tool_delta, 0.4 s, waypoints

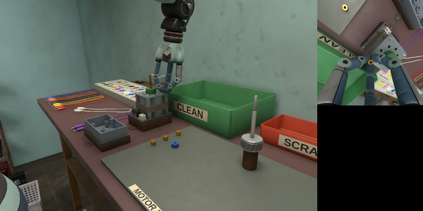R 15 177 715, -18 98 2, -75 -15 64, 8, tips 0 -10 146, 10 7 146, -12 7 146. Base. Camera 300, -1 31 95, 100 5 0

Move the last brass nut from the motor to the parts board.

R499499500500501390492t500508496i488492493m513493493
